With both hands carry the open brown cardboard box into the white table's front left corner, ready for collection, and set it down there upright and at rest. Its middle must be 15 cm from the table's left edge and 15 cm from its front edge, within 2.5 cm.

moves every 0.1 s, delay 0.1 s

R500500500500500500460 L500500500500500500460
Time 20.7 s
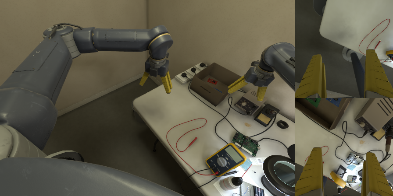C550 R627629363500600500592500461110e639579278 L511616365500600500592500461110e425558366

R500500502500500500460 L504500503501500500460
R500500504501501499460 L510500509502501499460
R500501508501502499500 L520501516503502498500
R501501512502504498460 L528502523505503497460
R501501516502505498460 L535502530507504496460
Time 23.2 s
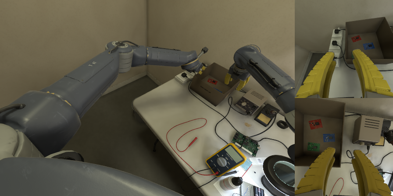C550 R631637391530594517561495421051e621581295 L582631424551564557570509429051e473571363

L500500499
hold
hold
hold
R502507503501500501500 L503507505
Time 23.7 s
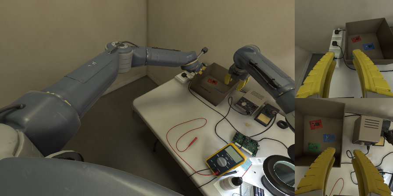C550 R631637391530594517560495421051e621581295 L582631424551563558570509429051e472572363

R503516506501499501500 L508515510
R506527509502498502500 L514527514
R508533510503498502500 L517533517500499500500
R510535510 L519536518
R509533509502499501460 L519533516500499500460
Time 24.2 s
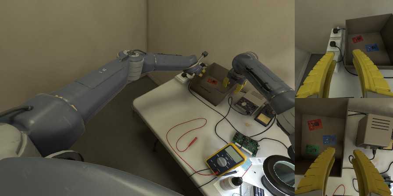C550 R634649395527594520562499422051e618585296 L588642430551564558570509429051e483578358

R507525507501499500460 L515526513501500500460
R506518504501500500460 L511518509501500500460
R503509503 L505510505
R501503501500500499460
R501499500500500499471 L500500501501499500460
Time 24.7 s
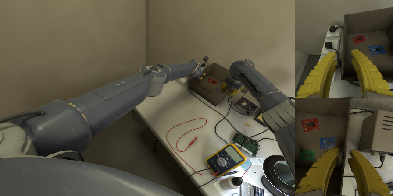C550 R636659397526594522562500422023e610587300 L593652435551564558570509429036e504586345

L500500500500500500470
hold
L500500500500500500500
hold
hold
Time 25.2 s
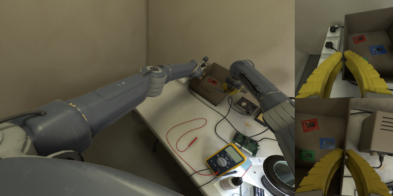C550 R637658397527594521562500422002e610587300 L593652435551563558570509429002e504586344

R499494501 L501493500
R499486501 L500485500
R498474500 L499474499
R497466500 L498467498
R494460499 L496460497
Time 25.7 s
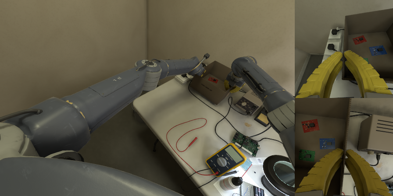C550 R636652397527594521562500422002e612586299 L593645435550563559570509429002e499582349

R492458498e516484495 L493458497
R489462497 L490463496
R488469496 L489470495
R487478496 L489480495
R489484497 L491486496
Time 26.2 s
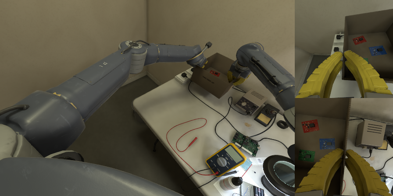C550 R632634395527594522562500422002e620580297 L588627433550563559570509429002e486569359

R493492499 L495493497
L498498499e496502501
hold
hold
R491499498 L493500497
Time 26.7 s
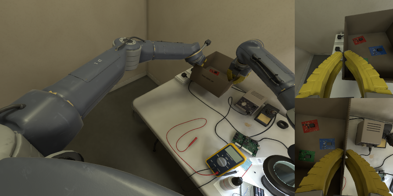C550 R630631395527594521563500422002e621579296 L586625432551564558570509429002e481567361

R480499494 L483500493
R467499489 L470500489
R458499486 L461501486
R450499483500501500500 L453501483500501499500
R445500481 L448501482
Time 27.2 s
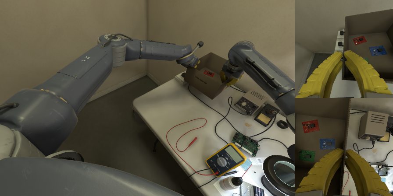C550 R616631390527594522562500422002e622582294 L573625428550563559570510430002e467566365

R444500481500501500500 L446501481499502499500
R444500481e492502505 L447502481
R443501480500501500500 L446503481
R443501480 L446503481500501500500
R443502480499501500500 L447504481
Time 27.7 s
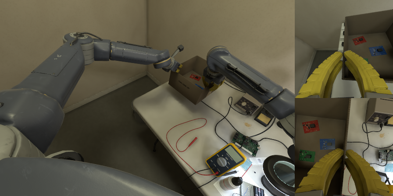C550 R588632380528593522561500421002e619585295 L545625418552563558569509428002e436565367

R444503481499501499500 L447505482500502499500e444507486
R447504482500501499500 L451506482e444524480
R451504483 L454507484e446540473
R451506483500501500500 L455509484500501499500e449544468
R448509483500502500500 L452512484e449535466
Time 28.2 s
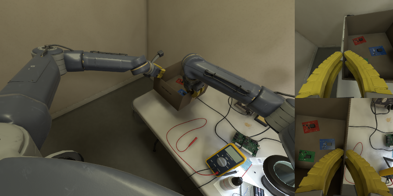C550 R562634370530593522560500420002e610585301 L520628410554562557568508427002e408573358

R448514483 L452516484501502499500e453526466
R453517484500501499500 L457520485501502499500e459520467
R460522486500501499500 L464524487e468522469
R467525489 L470527490e476528469
R477528493 L478529492e485533471
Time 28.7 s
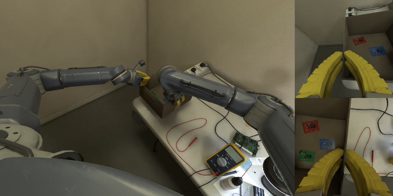C550 R539643362531593521558499418002e597588307 L498637403556561556566508425002e386586342

R484528495 L485530494e492533475
R489525497 L491528496500500500500e498530480
R493522498 L495524498e502526484
R497517499 L498520499e503521488
R499513500 L500515499e504516491
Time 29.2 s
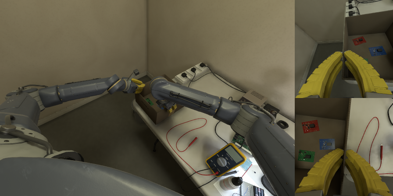C550 R533656360531593521558499418002e589598305 L491650401556561556566508425002e381600331

R499508500 L500510499e503511495
R499503500
hold
L501503500
R499500500500500500522 L501503500499500500522
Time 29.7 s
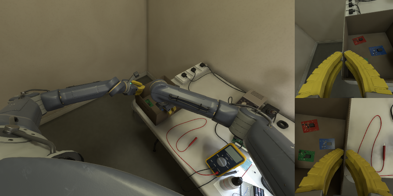C550 R533658360531593521558499418002e588600304 L491652400556561556566508425002e382604328

hold
hold
hold
L500503500
hold
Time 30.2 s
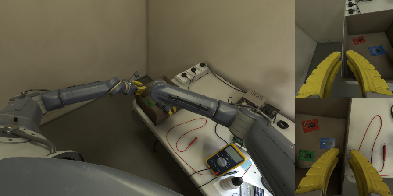C550 R532658360531593521558499418030e588600304 L492653400556561556566508425019e382604328

R501500500500500500540 L499501500500500500540
R501496500500500500540 L500496500500500500540
R500488500500499500540 L500489500500500500540
R500477500500497500540 L499477500501500500540
R501467499500496500540 L497467498500500500540
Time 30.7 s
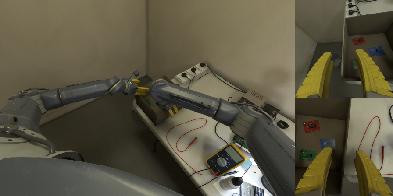C550 R532655360531593521559499419073e589599305 L492650400556561556566508425073e382604329

R503459497500496500530 L495459496500500500530
R504454494500495500500e515467509 L492454495
R505457493500494500500e516469506 L490457493
R506464492499495500500e515472504 L489463492
R506473493499496500500e513472504 L489473492
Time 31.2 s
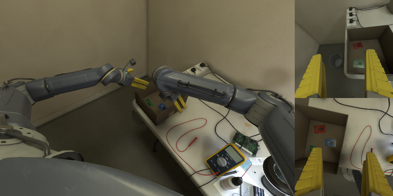C550 R534635358529592525566500425110e596585308 L488629398556561556566508425110e376592331

R505480494e511471504 L491481493
R504488496500499500500e507477503 L494488496
R502495498499499500500e503488502
hold
hold
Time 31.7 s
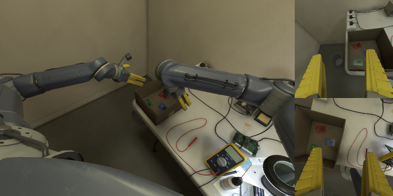C550 R536627355528593526568500427110e600573310 L484622395556561556566508425110e371586330

hold
hold
hold
hold
hold
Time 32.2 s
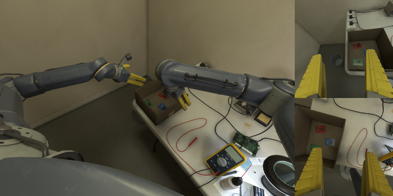C550 R536627355528593525569499427110e600573310 L484622395556561556566508425110e371586330

hold
hold
hold
hold
hold
hold
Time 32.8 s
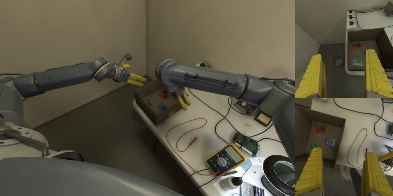C550 R536627355528593525569499427110e600573310 L484622395556561556566508425110e371586330

hold
hold
hold
hold
hold
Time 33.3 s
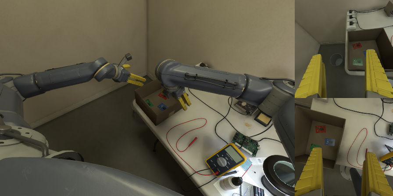C550 R536627355528593525569499427110e600573310 L484622395556561556566508425110e371586330

done
